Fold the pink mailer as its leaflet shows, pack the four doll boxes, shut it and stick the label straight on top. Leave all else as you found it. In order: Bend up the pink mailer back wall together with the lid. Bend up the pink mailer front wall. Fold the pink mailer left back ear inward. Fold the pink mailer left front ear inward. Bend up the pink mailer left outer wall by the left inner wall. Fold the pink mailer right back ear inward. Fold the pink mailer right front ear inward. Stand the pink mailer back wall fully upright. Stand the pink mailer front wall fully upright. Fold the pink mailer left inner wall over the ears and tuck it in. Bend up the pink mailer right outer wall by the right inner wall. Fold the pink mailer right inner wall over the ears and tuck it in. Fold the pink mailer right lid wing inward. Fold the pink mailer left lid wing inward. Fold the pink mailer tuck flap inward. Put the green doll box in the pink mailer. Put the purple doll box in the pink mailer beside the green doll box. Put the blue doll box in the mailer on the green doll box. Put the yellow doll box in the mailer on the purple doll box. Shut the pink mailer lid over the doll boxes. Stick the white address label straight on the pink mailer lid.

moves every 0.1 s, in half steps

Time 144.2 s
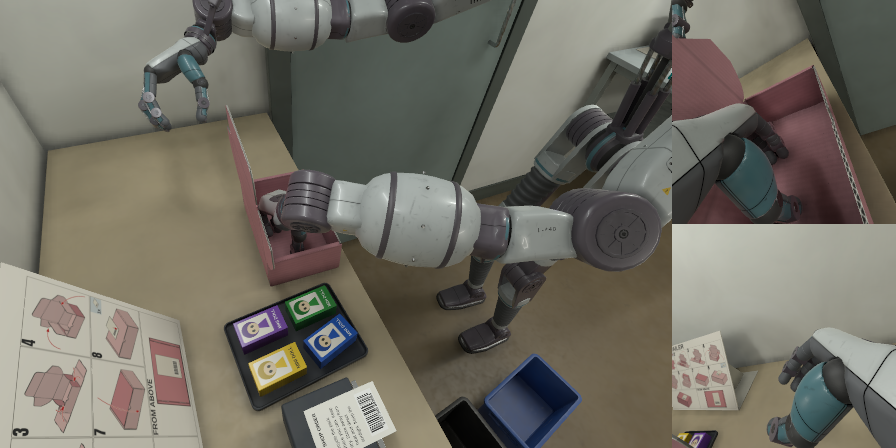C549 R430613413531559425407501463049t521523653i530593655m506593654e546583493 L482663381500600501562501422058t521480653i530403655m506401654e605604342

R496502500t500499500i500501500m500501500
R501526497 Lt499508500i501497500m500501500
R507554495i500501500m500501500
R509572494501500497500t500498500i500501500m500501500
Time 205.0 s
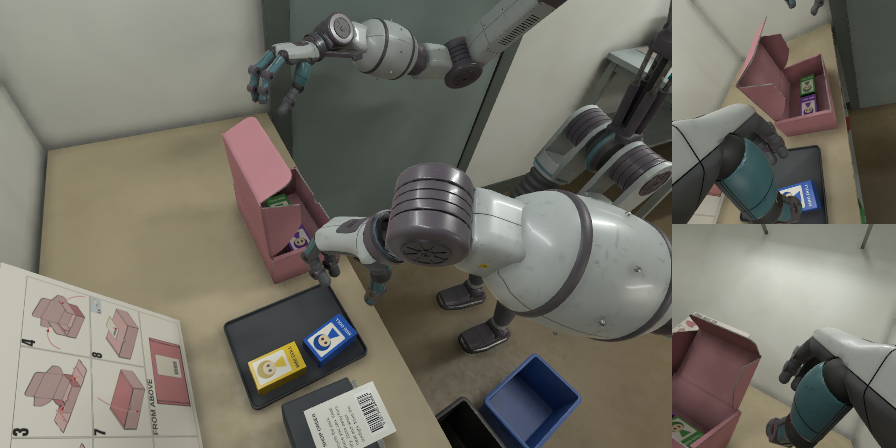C549 R472620442464571440443432454052t522522653i530594654m505594654e604631532 L511627326509599491571487431058t521481653i530403655m506403654e630587303

L476488436498534496500
L492496480
hold
hold
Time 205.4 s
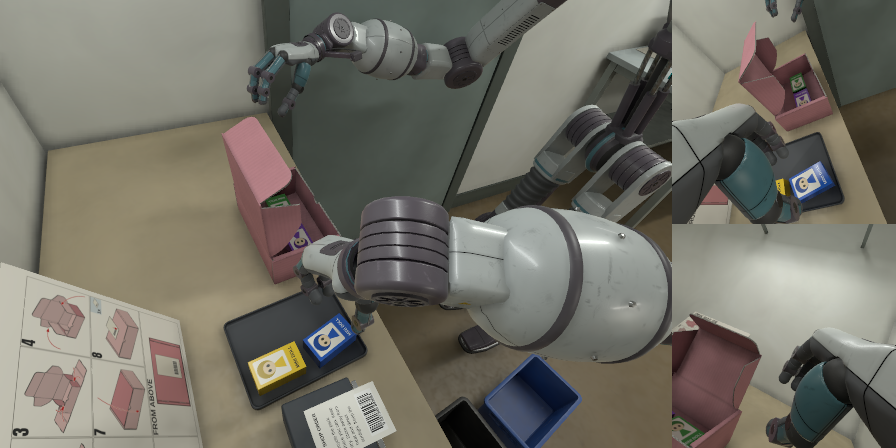C549 R472620442464571440443432454052t522522653i530594654m505594654e604631532 L509627320509599490563486424058t521481653i530403655m506403654e627585304

hold
hold
L496536506
L493570514500502500500
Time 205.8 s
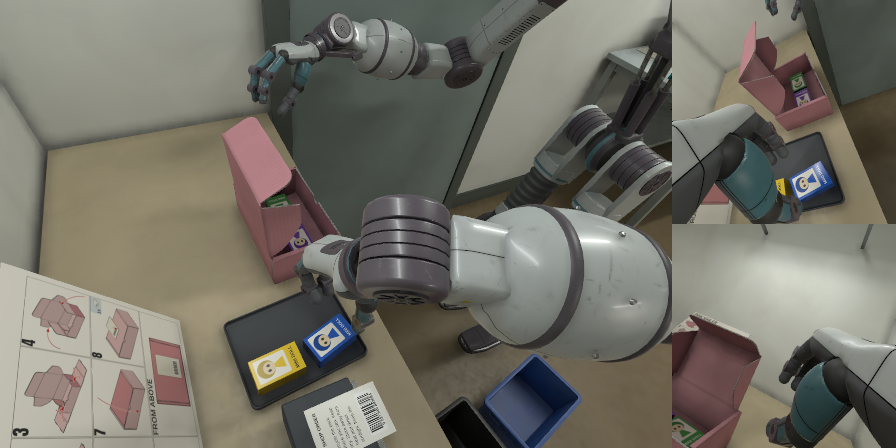C549 R472619442463571440443432454052t522522653i530594654m505594654e603631532 L509629321509599490564486424058t521481653i530403655m506403654e627586304

L492590518
L492582516498502501500
L493572514
L496566510
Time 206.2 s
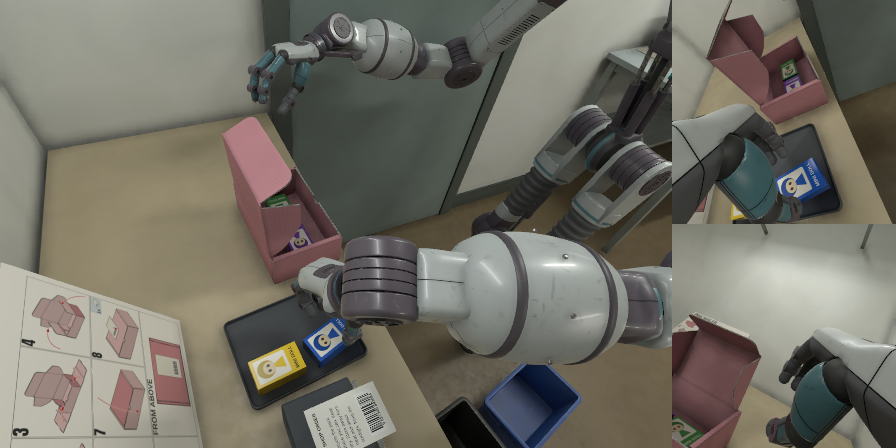C549 R472620442464571440443432454052t522522653i530594654m505594654e603631533 L507647324509599489563486423058t521481653i530403655m506403654e626593309

L500556504
L500546500
L500542500
L501540502
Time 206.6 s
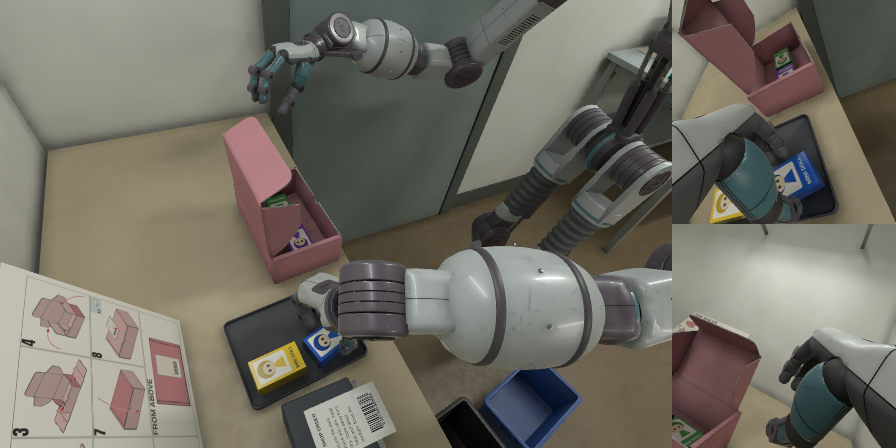C549 R472619442464571440443432454052t522522653i530594654m505594654e603631533 L507658325509599489563486423058t521481653i530403655m506403654e626596313

L501526502
hold
hold
Lt500498500i500502500m500502500
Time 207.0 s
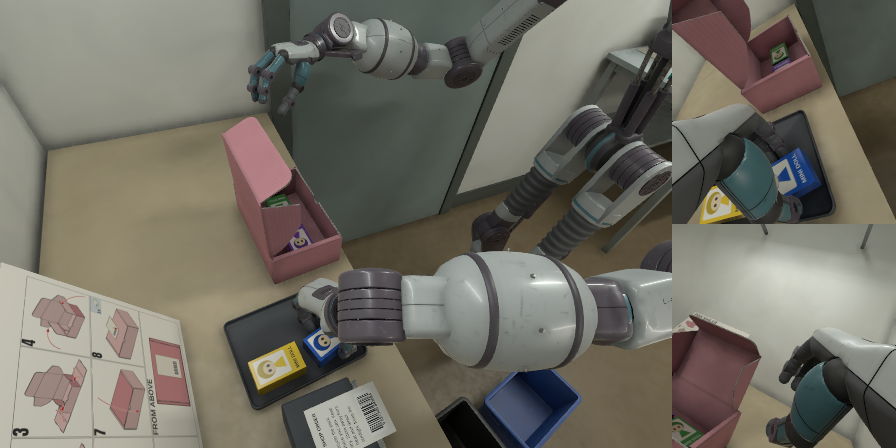C549 R472619442464571440443432454052t522522653i530594654m505594654e603631533 L507661325509599489563486423057t521481653i530403655m506403654e626597313

Lt501497500m500501500
Lt501493500i500504500m500502500
Lt500498500m500502500
Lt500499500i500501500m500501500
Lt500496500i500503500m500502500
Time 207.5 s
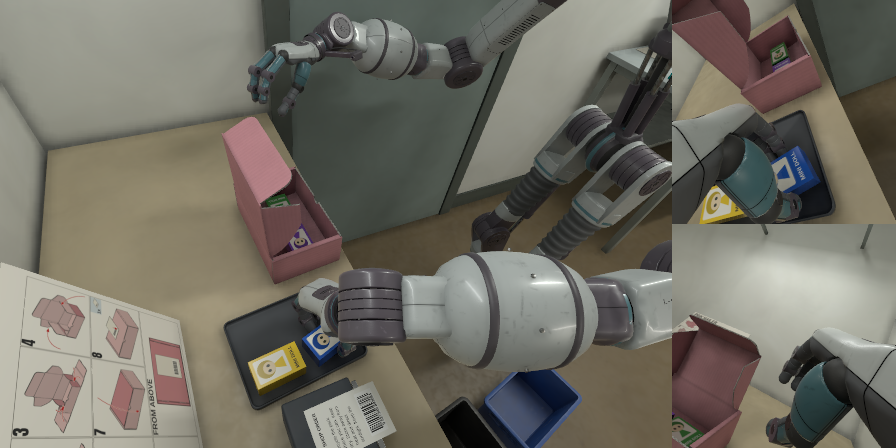C549 R472620442464571440443432454052t522522653i530594654m505594654e604631533 L507661325509599489563486423051t522477653i530407655m506405654e626597313

Lt500491499i500506499m500503500
Li500506499
hold
Lt501493499m500502499
Lt501492499i500507499m500504499
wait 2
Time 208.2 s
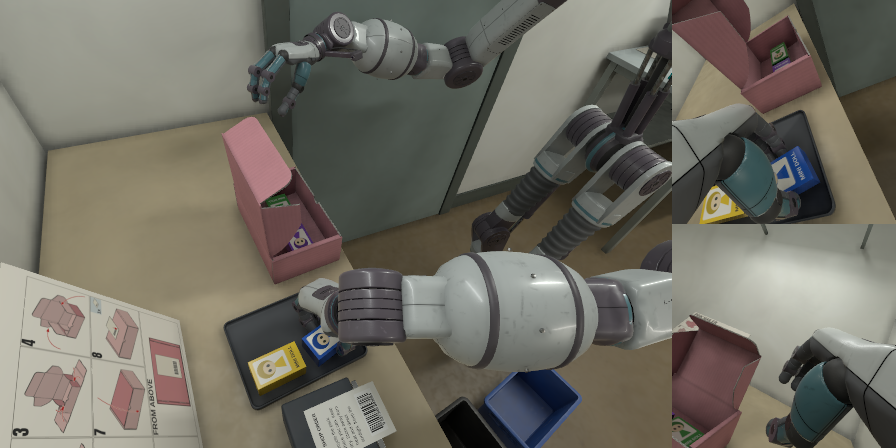C549 R472620442464571440443432454052t522522653i530594654m505594654e604631533 L507661325509599489563486423046t521475653i530408654m506408654e626597313

hold
L500468500
L501434497
L505414491
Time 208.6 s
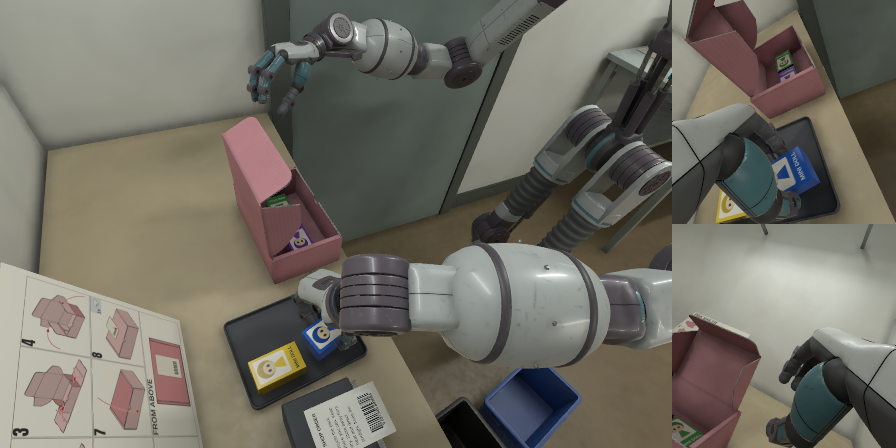C549 R472619442463571440443432454052t522522653i530594654m505594654e603631533 L507651324508599489563486423046t521475653i530408654m506408654e627595311

L511420491e509472470
L519432499503492501500e524480469
L526444517503480501500
L535462555503462501500
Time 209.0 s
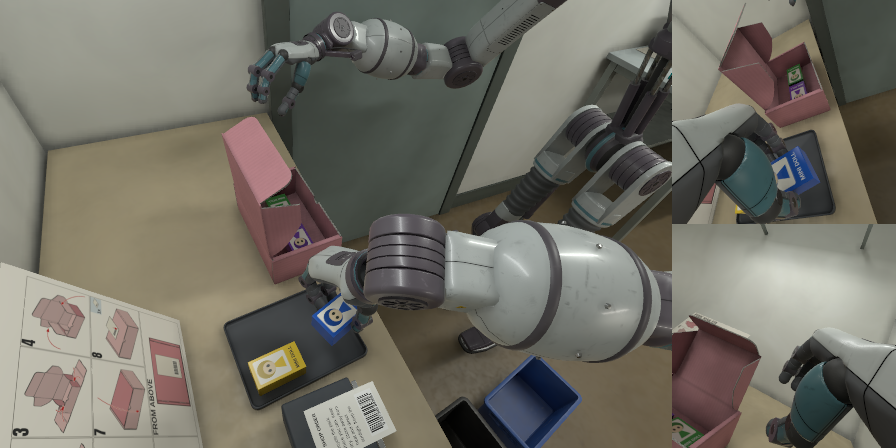C549 R472619442464571440443432454052t522522653i530594654m505594654e603631533 L512637326509599490571487431046t521475653i530408654m506408654e632591305

L539480590503450503500
L539490607502444506500
L538490608502444506500
L532494606504444505500
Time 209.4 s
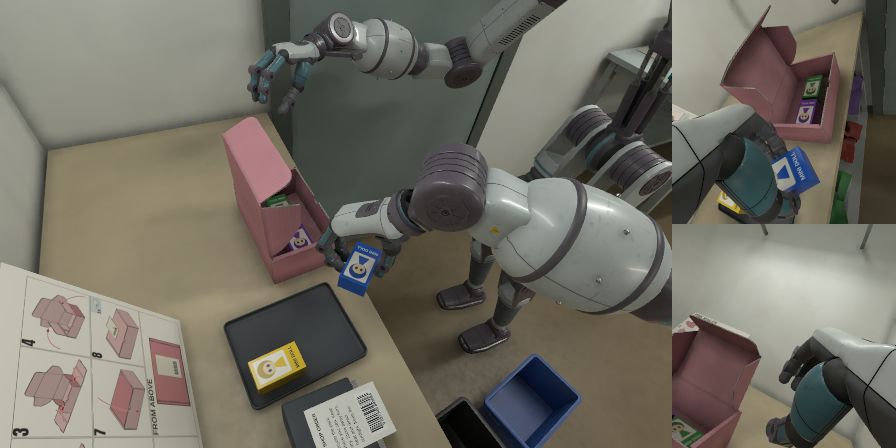C549 R472619442464571440443432454052t522522653i530594654m505594654e604631533 L520635349509600495593490465046t521475653i530408654m506408654e643599305

L523496603504444505500
L502498601503450503500
L482498600501458502500
L462500598500464500500
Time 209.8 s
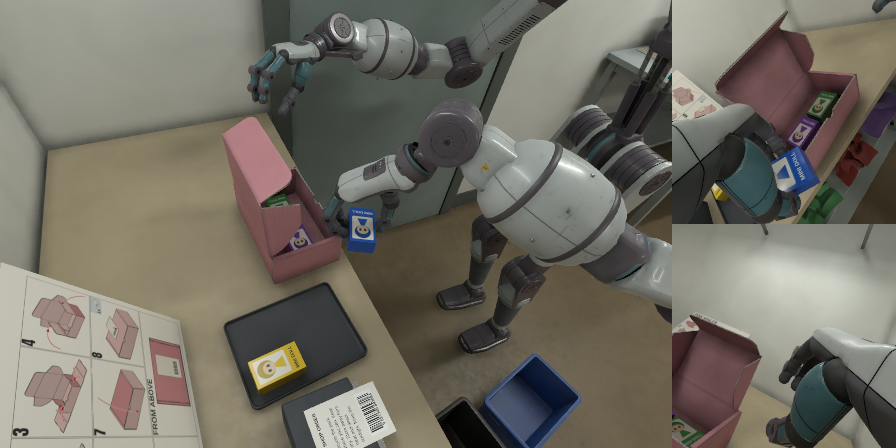C549 R472620442464571440443432454052t522522653i530594654m505594654e603631532 L520634371507600500600493500046t521475653i530408654m506408654e641609315

L448500595500468500500
L441500593500468500500
L439500594498468501500
L438500592498470501500
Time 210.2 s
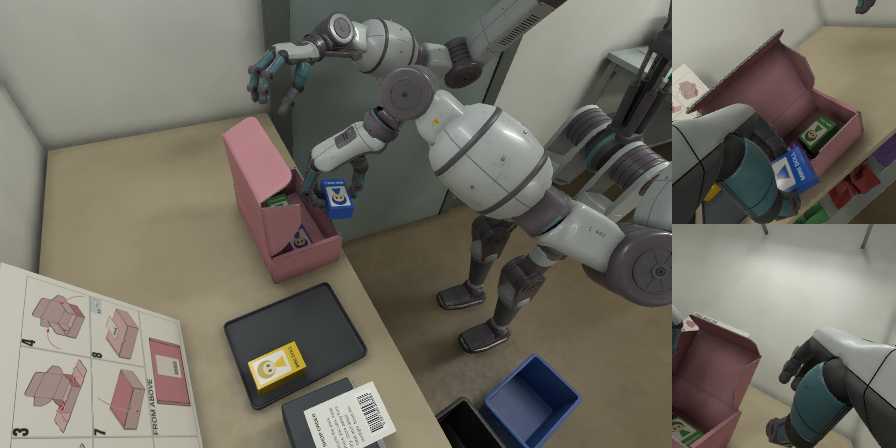C549 R472620442464571440443432454052t522522653i530594654m505594654e603631532 L507634391507600502597493524046t521475653i530408654m506408654e624615335

L438502592498470501500
L438502592500468500500e422494599
L443502588500472500500
L464500554498482501500
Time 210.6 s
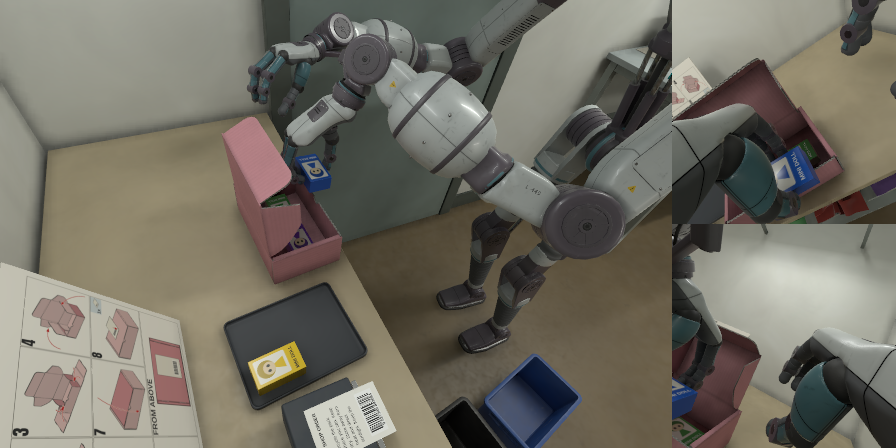C549 R472620442464571440443432454052t522522653i530594654m505594654e604631533 L495635410506600504589493545046t521475653i530408654m506408654e608614356

L486498519
L500500500
hold
hold
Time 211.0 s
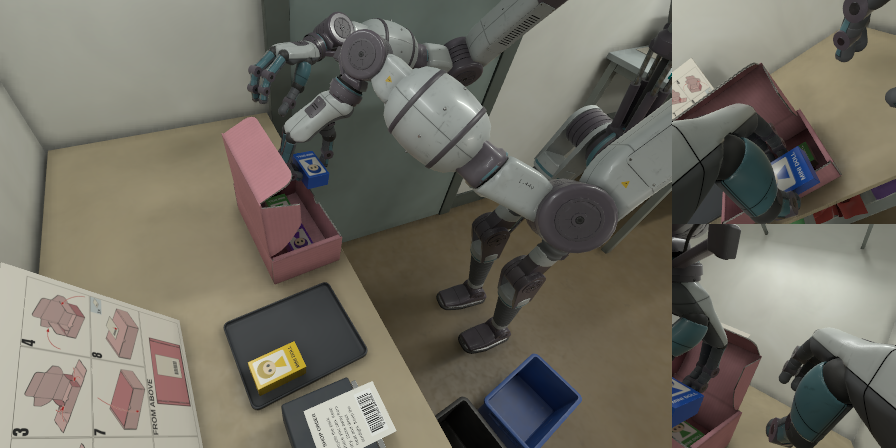C549 R472619442464571440443432454052t522522653i530594654m505594654e603631533 L494634410506600503589493546046t521475653i530408654m506408654e606614359

hold
hold
L498500501
hold
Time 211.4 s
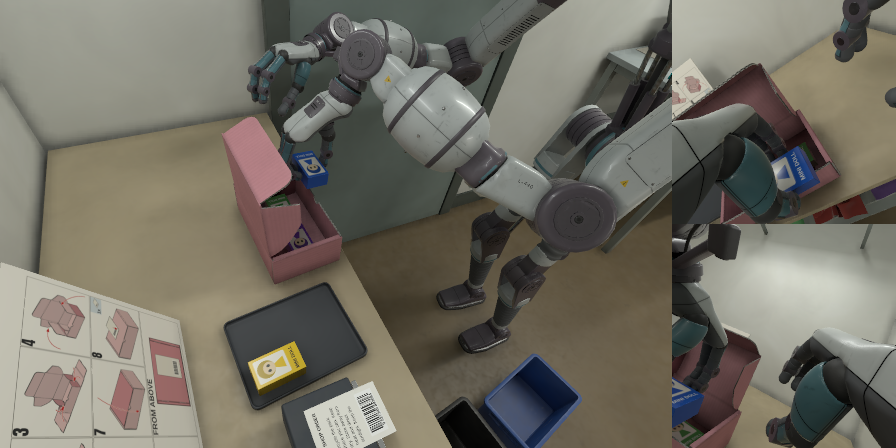C549 R472620442464571440443432454052t522522653i530594654m505594654e603631533 L494635410506600503589493546046t522475653i530408654m506408654e606614359

hold
hold
hold
L474510485
L449520469
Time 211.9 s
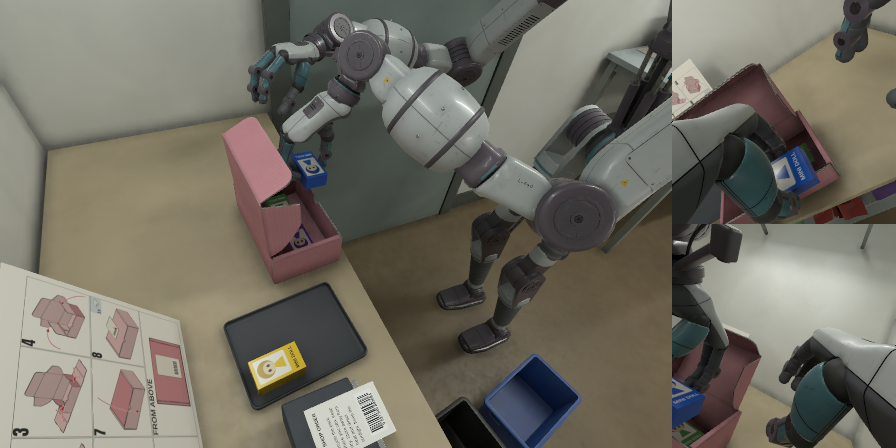C549 R472620442464571440443432454052t522522653i530594654m505594654e603631533 L492635409506600503589493546046t522475653i530408654m506408654e605613359

L437522463t501491498
L439524467
L453534474
L470544484
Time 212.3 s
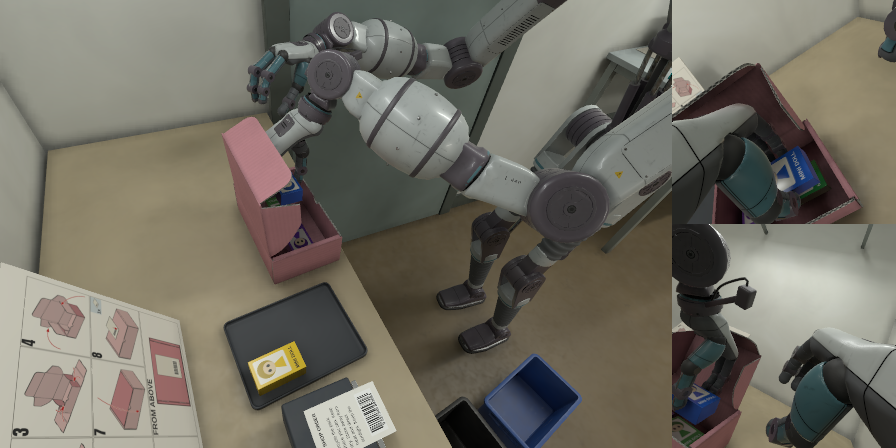C549 R472620442464571440443432454052t522522653i530594654m505594654e603631533 L479642402507600503589492546046t522475653i530408654m506408654e600609361

L485548491e503502501
L493546494
L497538497
L500530500
